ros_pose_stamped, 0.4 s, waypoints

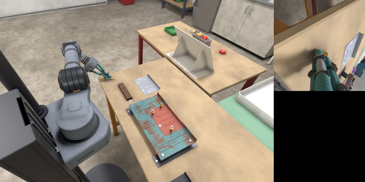R 435 463 21, 52 -48 -71, 85 40 35, 11. Base. Camera 28 -405 802, 44 55 -71, 78 -62 -1
pose: {position: {x: 0.4348, y: 0.4633, z: 0.0207}, orientation: {x: 0.548, y: 0.745, z: -0.042, w: 0.378}}
gripper: {position: 0.0109}
base: {forward: 0.0000, left: 0.0000, turn_left: 0.000}

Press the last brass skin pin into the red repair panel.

pose: {position: {x: 0.4346, y: 0.4421, z: 0.0538}, orientation: {x: 0.514, y: 0.771, z: -0.068, w: 0.369}}
gripper: {position: 0.0000}
base: {forward: 0.0000, left: -0.0002, turn_left: 0.000}
